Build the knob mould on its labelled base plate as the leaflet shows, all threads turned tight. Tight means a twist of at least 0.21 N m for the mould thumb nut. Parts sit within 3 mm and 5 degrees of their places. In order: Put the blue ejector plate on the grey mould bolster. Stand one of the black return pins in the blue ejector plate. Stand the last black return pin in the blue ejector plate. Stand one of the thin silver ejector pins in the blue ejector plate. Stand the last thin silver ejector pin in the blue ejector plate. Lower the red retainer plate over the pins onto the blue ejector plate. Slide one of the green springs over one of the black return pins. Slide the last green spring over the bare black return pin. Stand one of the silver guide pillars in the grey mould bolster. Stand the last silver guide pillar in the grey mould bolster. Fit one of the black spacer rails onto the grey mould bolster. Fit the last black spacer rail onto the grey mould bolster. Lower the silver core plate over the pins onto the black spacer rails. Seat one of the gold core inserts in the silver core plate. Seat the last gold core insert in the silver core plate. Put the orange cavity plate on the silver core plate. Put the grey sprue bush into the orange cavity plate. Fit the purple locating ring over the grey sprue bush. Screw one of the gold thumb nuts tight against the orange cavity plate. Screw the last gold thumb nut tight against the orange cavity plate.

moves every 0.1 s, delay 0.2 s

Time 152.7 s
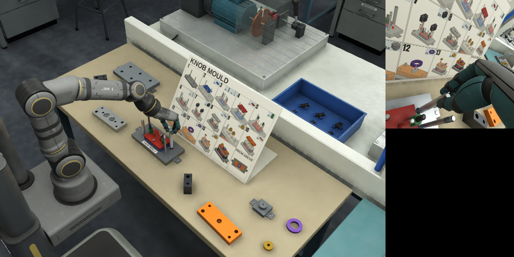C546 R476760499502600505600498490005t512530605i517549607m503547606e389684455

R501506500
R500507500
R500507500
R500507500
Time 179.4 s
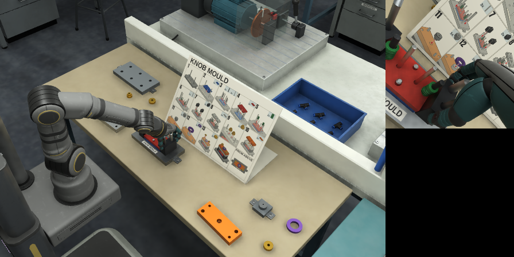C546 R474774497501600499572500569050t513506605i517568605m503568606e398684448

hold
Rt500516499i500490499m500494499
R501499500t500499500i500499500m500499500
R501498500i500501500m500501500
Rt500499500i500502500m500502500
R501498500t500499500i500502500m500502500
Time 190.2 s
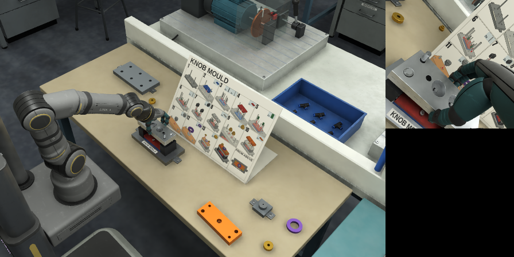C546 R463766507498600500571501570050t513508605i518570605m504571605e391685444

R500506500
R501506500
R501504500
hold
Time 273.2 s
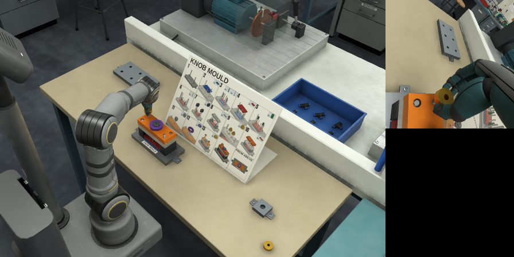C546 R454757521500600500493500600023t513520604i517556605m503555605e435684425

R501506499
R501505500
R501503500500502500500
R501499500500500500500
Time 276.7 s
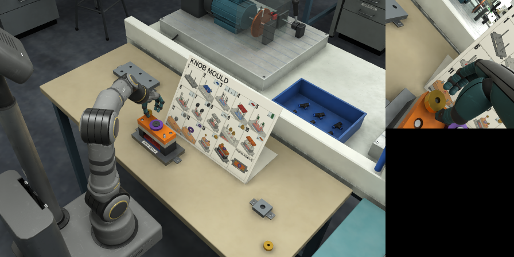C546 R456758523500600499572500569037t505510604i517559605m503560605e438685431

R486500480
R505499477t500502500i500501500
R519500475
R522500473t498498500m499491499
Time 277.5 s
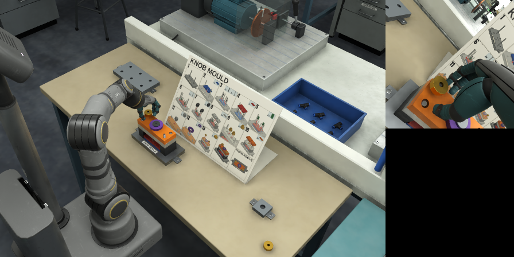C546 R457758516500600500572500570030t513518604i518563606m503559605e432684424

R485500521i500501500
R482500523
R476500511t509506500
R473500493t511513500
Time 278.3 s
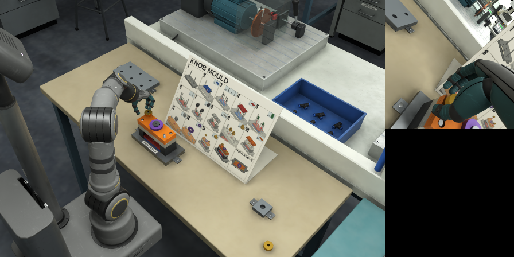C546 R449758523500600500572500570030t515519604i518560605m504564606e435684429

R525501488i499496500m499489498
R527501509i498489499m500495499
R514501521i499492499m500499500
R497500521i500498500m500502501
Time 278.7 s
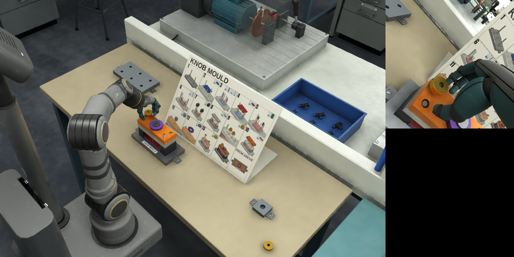C546 R456758516500600500572500570032t513519604i518566606m503560605e431684422

R485499520i500501500
R482499523
R476500511t509506500i500501500
R473500494t511512500
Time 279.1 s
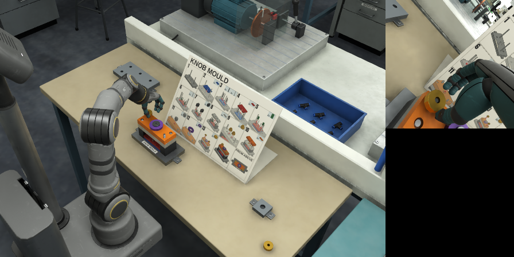C546 R457759523500600499572500569037t505510604i518559605m503560605e438685431

R486500480t505508500
R505499477t500502500
R519500475m500497499
R522500473t498499500m499492498
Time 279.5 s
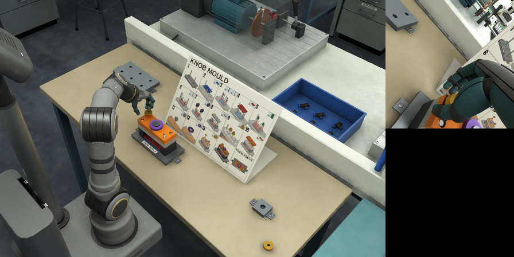C546 R449759522500600501572499570031t515519604i518560605m504566607e434684427

R525500488m500490497
R526500508t499499500i498489499m500495499
R510502518i499492499m500499500
R490503513i500498500m500501501
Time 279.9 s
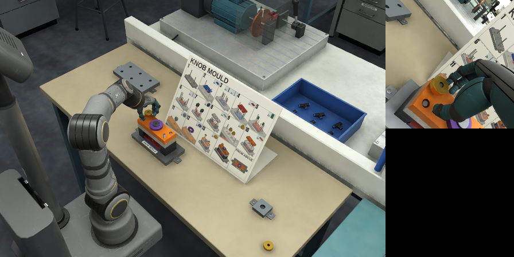C546 R457759516500600500572500569030t513519604i518563605m504560605e433684424

R482502504i500501500
Rt502501500
Rm500501500
R501500500
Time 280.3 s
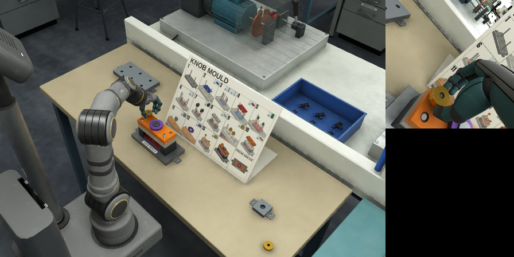C546 R455759521500600500572500570029t512517604i517559605m504560605e435684427

hold
R501500502
R501498514
R499497523e519505521
R487498514
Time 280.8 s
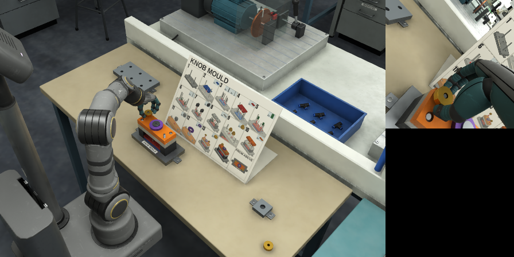C546 R455760521500600500572500569030t513518604i517560605m504561605e436684429

R478499494
R486499480
R505499477
R519500475
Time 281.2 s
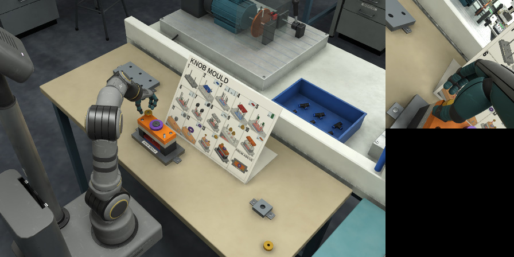C546 R449759524500600500572500569030t513518604i517560605m504561605e436684429

R522500473m499492498
R526501488m499489498
R527500509i499489499
R514500522i500492499m500499500
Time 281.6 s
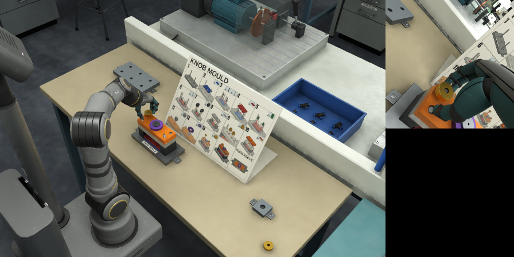C546 R455759516500600500572500570034t513518604i518569606m504562605e430684423

R496500521i500498500m500502500
R485500521i500501500
R482500523
R476500511t509506500
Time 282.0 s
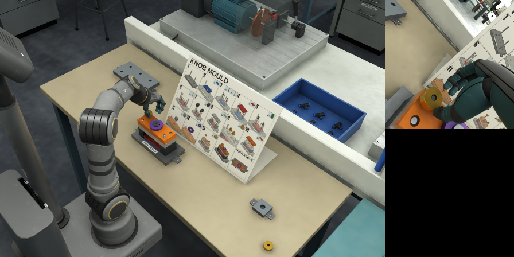C546 R459759521500600499572501569030t508516604i518558605m503559605e436684428

R473500493t510513500
R486499480t504508500
R506499477t500502500
R519500475t498499500m500497500
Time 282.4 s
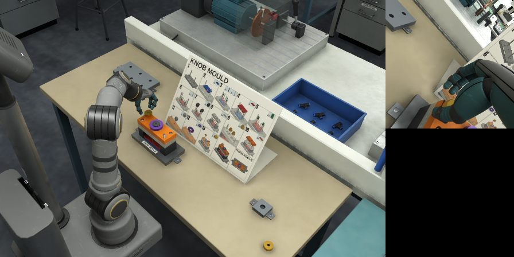C546 R449759524500600500572500569030t514518604i518560605m503561605e436684429

R523501473m499492499
R525501488i499496500m499490499
R526500509i498489500
R514500521m500499500
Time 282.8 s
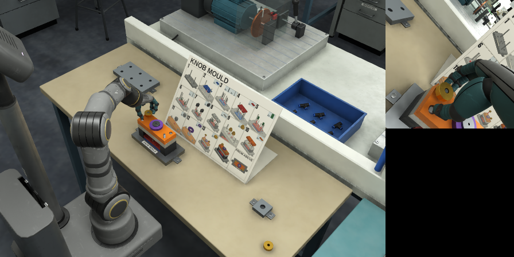C546 R455759516500600500572500570034t513519604i519568606m504562605e431684423

R497500521i500498500m500501500
R485500521i500501500m500502500
R482500523t505502500
R476500511t510506500
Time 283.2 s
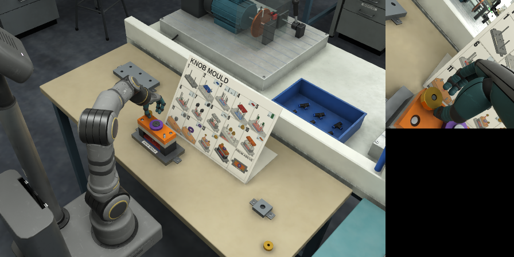C546 R458759522500600499572500569031t506515604i517559606m503559605e437685429

R473500493t511513500
R486499480t504508500
R506499477t500502500
R519500475t498499500
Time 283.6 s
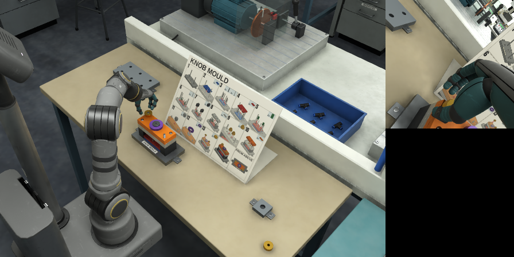C546 R450759525500600500572500569031t514517604i517560606m503560605e437685431

R522500473m499492499
R525500488m499490498
R526500509i499489499m500495499
R514500522i500492499m500499500
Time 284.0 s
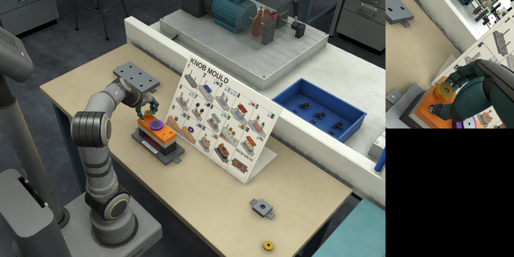C546 R454759517500600501572500570035t513519604i519569606m503563606e431684423

R497501521i500498499m500501500
R485500521i500501500
R482500523m500501500
R476500511t510506500
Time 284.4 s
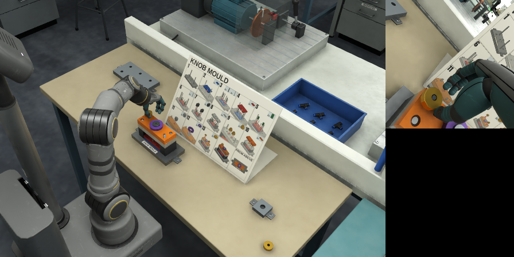C546 R459759521500600499572501569030t508516604i518558605m503559605e436684428

R473500494t511513500
R486499480t505508500
R505499477t500502500
R519500475t498499500
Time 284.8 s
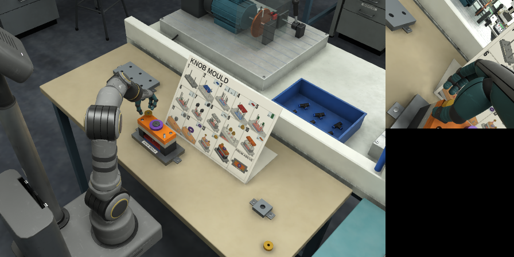C546 R449760524500600500572500569029t514518604i518560605m503560605e436684429

R523500472m499492499
R526500487m499489498
R527500507499499500500i498490499
R510501518499493500500i499492499m500499500
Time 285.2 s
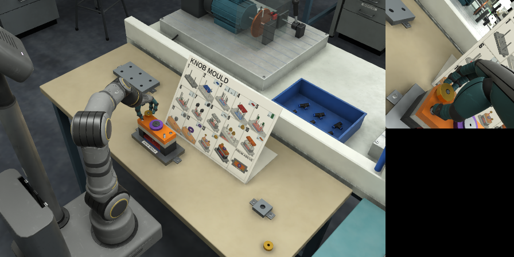C546 R454759518500600501571500570035t514519604i520569606m503564606e431684424

R490503514500486500500i500498500m500502500
R482501505501488499500
R489500501501493500500i500502500
R498500500i500501500
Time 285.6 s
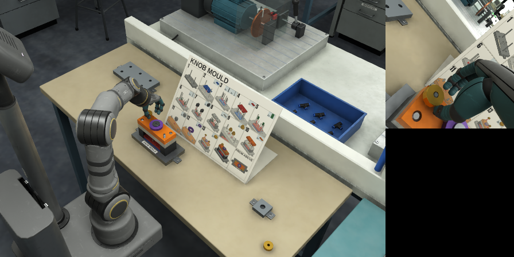C546 R456760521500600500564500577029t511517604i517559605m503559605e434684426

hold
hold
Rt500502500i500497500m500498500
Rt500505500i500495500m500496500
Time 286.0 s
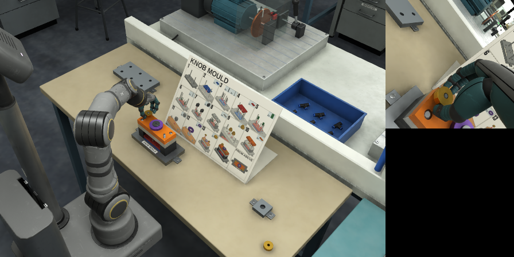C546 R455760521500600500561500579029t513518604i518560605m503560605e434684426

Ri500495500m500496500
Rt500499500i501500500m500496500
Rt500499500i500501500m500495500
Rt500501499i500497499m501500500
Rt501513497i499490498m500497499
Rt502522493i499484495m500494497
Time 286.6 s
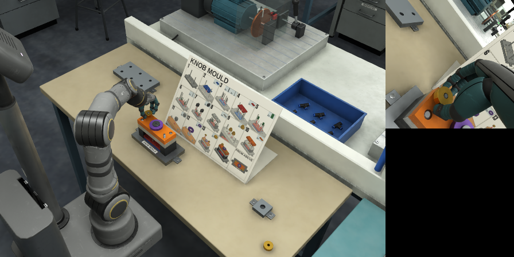C546 R455760521500600500561500579023t513521604i518557605m503556605e434684426

Rt502523493i499484495m500493497
hold
R501499500500501500500t502522493i500484495
R501500500500507500500t502523493
R500500500500513500500t502523492
R501499500500518500500t503524492i499483495m500493498
R501499500500519500500t504525491i498482494m500492497
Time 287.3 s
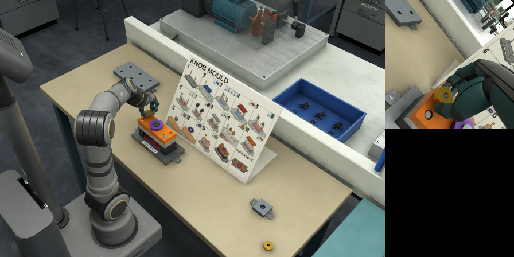C546 R455760521500600500565500576022t512522604i518557605m503555605e434684426

R501500500500520500500t506527490i498481494m500491497
R501500500500519500500i498481493
R501500500500519500500t508529488i499480492m501491496
R501500499500519500500t510529488
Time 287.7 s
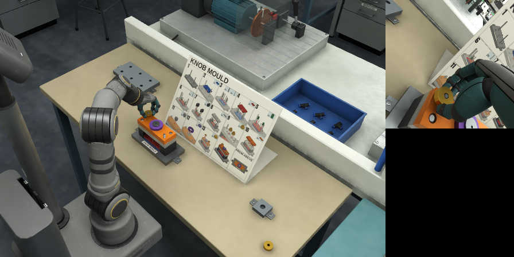C546 R454760521500600500583500556021t508522604i518556605m503555605e437685431

R501500499500520500500
R501499500500520500500e512506517
R501499500500520500500
R501499500500520500500t513528488
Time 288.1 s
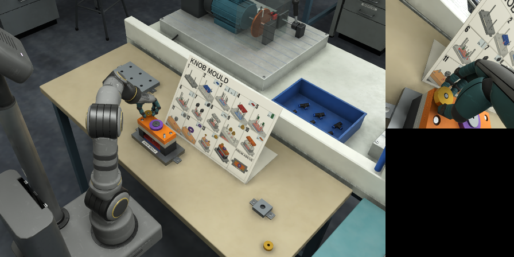C546 R454760521500600500594500534020t507523603i520556605m503555604e440686436

R501500500500520500500
R501500500500519500500t515529488
R501500500500515500500
R501499500500511500500
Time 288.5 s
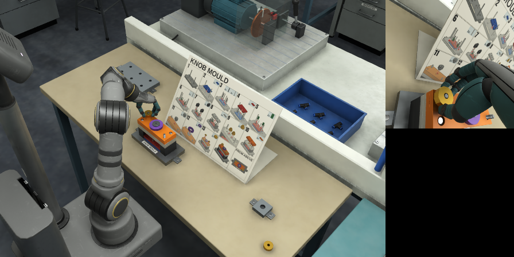C546 R454760521500600500599500511019t506523603i521555605m503555604e443689442

R501499500500508500500t517529487i496480492
R501500500500507500500
R501500500500507500500
R501500500500507500500t518530487m500492497
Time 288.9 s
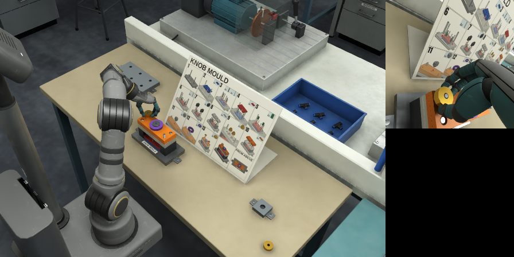C546 R454760521501600500600499500020t507523603i520556605m504555604e443690444

R501500500500500500500
hold
Rt518531486
hold
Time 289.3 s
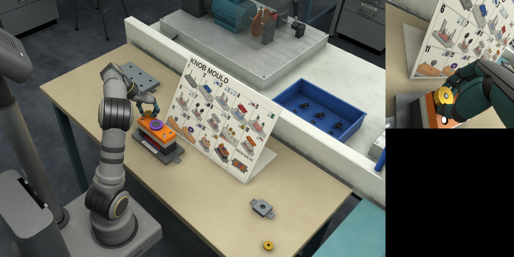C546 R455760521501600500600499498020t508522604i519556605m503554604e444690445

hold
R501499500t513528489i498481493m500494498
Rt508513497i499491498m500497499
R501498500t500499500i501500500m500501500
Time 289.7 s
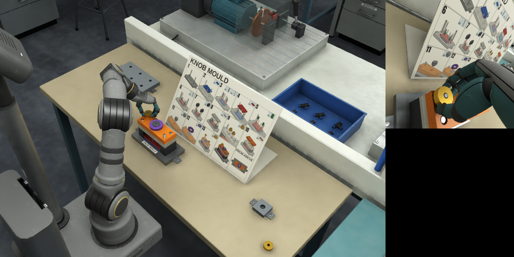C546 R454760521501600500600499498020t509522604i518556605m503554604e444690445

Ri500501500
R501497500t501498500i500502500m500502500
R501496500t501498500i499502500m500502500
R501490500t501497500i500503500m500504500
R503483497t503491500i499509500m500510501
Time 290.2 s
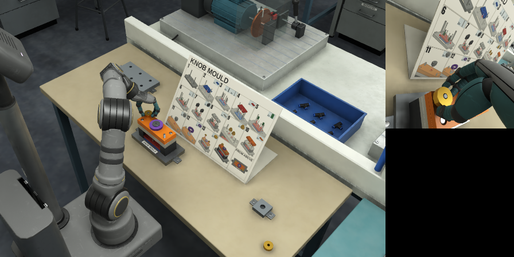C546 R455760521501600500600499498025t508519604i519559606m503556605e443690445

R511477487t504487500i499514500m500515501
R521477475500499500500t503488500m501513500
R532482462t502493500i500507500m501508500
R538488454
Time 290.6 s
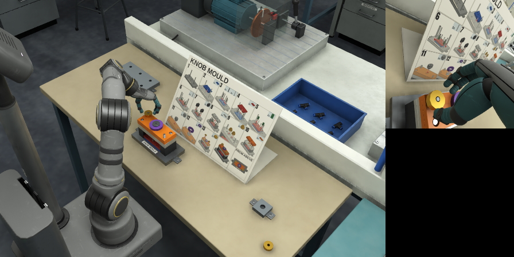C546 R457754518501600500600499497046t511510604i518569606m503567605e441687439

R542494449500499500500
R543497448m500501500
R544500448
R544502448499499500500
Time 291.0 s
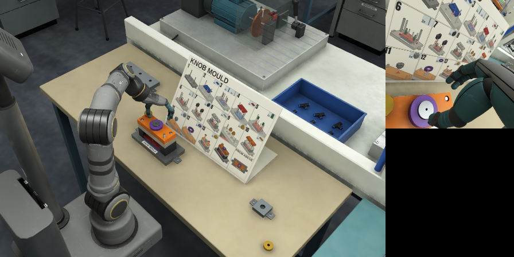C546 R470750502501600501600499499055t512505604i518573606m504573605e430684422

R544504448
R543505448499499500500
R543506449
R543507449500499500500
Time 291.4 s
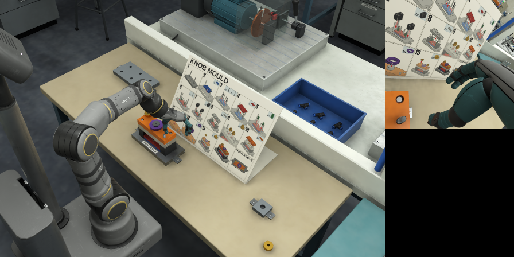C546 R484750485501600501600499500055t512505604i518573606m504573605e423684414

R543507449
R543508449500499500500
R543509449
R543510449499499500500
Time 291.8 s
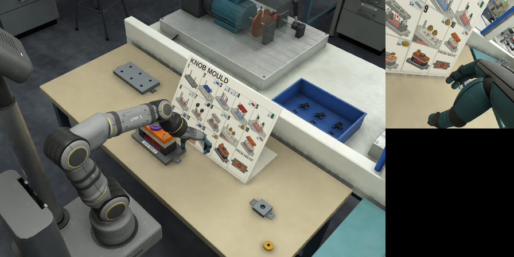C546 R501753464500600501600500502055t512505604i518573606m504573605e420686409

R543511449
R543512449499499499500
R542513449500499499500
R542513450500499500500
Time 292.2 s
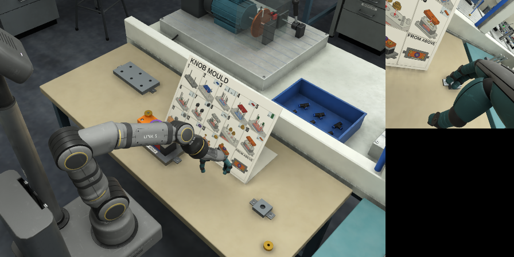C546 R517757446500600500600500503055t512505604i518573606m504573605e425685411

R542515451500499500500
R543516451
R543518450499499499500
R543519450499499499500
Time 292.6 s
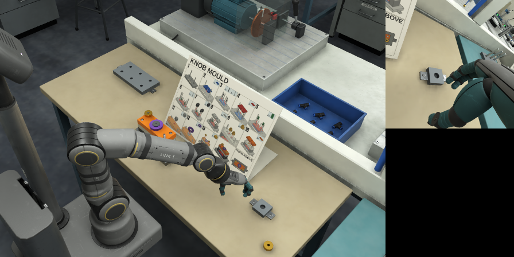C546 R530761430499600501600501505055t512505604i518573606m504573605e433684413

R542522451
R540525455500499499500
R532528465
R522528476
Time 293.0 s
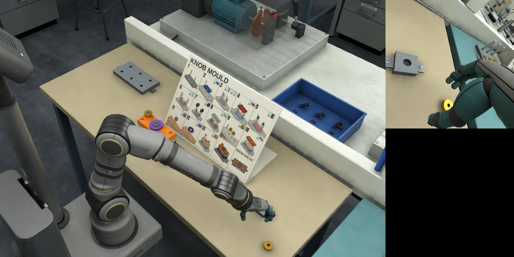C546 R546769409499600500600501505055t512505604i518573606m504573605e456688422

R512522488
R505514497
R502507501
hold
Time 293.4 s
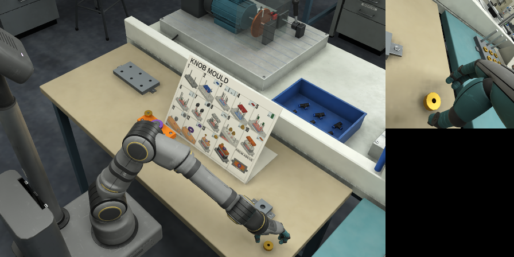C546 R554778400500600500600500506055t512505604i518573606m504573605e466692421

hold
hold
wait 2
R500500502
hold
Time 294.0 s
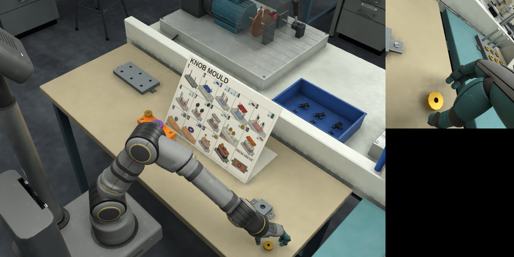C546 R554779400500600500600500506055t512505604i518573606m504573605e466692421

hold
R500499501
hold
hold
hold
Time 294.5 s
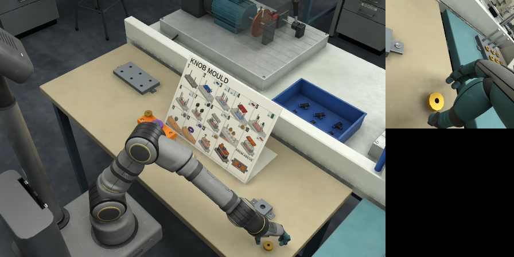C546 R554779401500600500600500506055t512505604i518573606m504573605e466692421

R500506500499499500500t500506500i500497499m500495500
R499511500
R500516500t500506500i500496500m500495500
R500516500t500505500i500494500m500495500
R500511501t500504500m500495500
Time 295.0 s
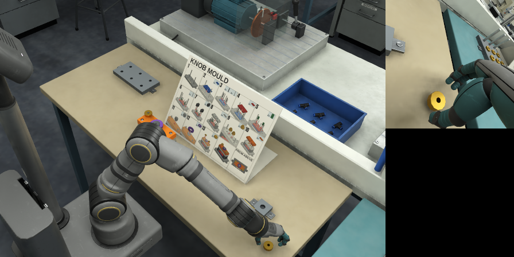C546 R554781401500600500600500507049t512509604i518571605m504570605e466692421

R500505500t500504500i500495500m500495500
Rt500504500i500495500m500495500
Rt500504500i500495500m500495500
Ri500495500m500495500
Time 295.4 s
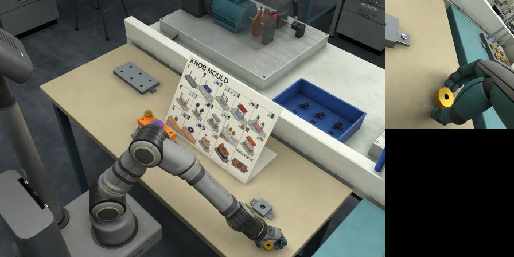C546 R554785401500600500600500507037t513514604i518565605m504564605e468693420

Rt500504500i500495500m500495500
Ri500495500m500495500
Rt500504500i500495500m500495500
Rt500499500i500495500m500499500
